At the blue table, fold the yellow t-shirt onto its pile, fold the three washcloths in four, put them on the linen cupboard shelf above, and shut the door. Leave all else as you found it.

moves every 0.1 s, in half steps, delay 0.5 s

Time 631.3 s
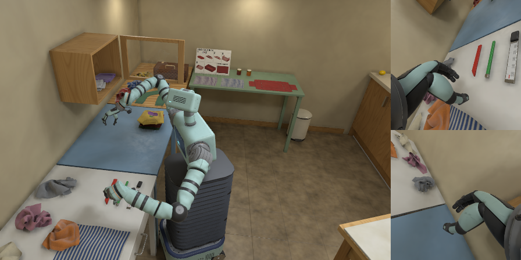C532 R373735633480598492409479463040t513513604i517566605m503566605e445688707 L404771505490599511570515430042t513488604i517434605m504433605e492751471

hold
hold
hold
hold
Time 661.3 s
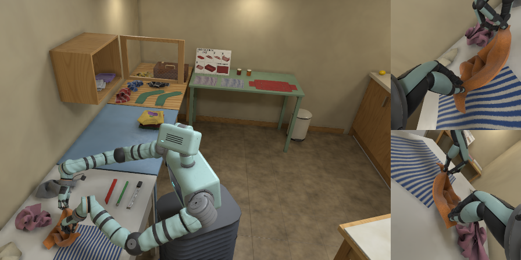C532 R346782501500600494487494401000t510536605i517536603m500546607e404749571 L365783465494600499597506525001t513470606i518456606m507455606e452752429

hold
hold
R504496501500500502500
hold
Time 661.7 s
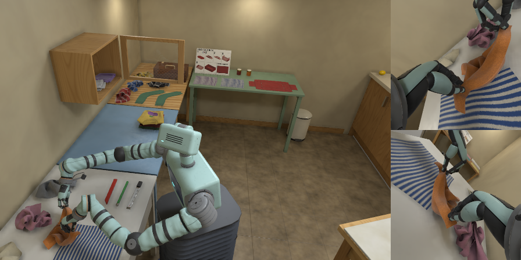C532 R346781501500600493485493401000t511537605i518536603m503547608e404748572 L365781465494600499596507526001t513470606i518456606m507455606e452752429

hold
hold
R500494498 L504492501500500502500
R501490496500502500500 L506488501500498502500
R499482496498504500500 L508482501
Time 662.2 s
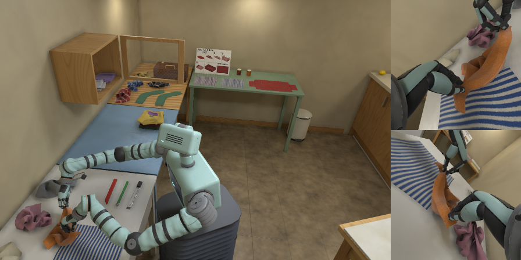C532 R346780501499600493485493401000t511537605i518537603m504547608e404748572 L365781465494600499596507526001t513470606i518456606m507455606e452752429

R495474495498504500500 L510476503502498502500
R491468495498504498500 L511468506501498504500e497492494
R491464495498506498500 L515462508501496504500e497490496
R491458495496508499500 L515458508503496504500
R492454497496508499500 L515454506503496504500
